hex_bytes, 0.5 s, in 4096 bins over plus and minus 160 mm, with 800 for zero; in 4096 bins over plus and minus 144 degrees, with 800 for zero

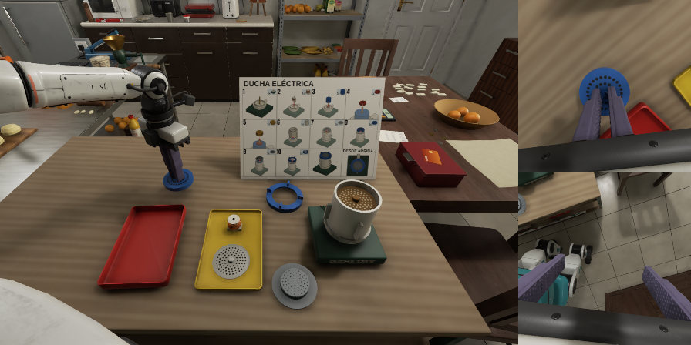R 391 106 -24, 0 100 0, 89 0 -45, 128. L -232 446 505, 0 100 0, 82 0 -57, 13. Base. Head 27 41. Camera 509, 0 66 76, 100 0 0

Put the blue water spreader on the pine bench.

80080080080080080000078460C9CE7FE7FF7BAFFF800800800800800
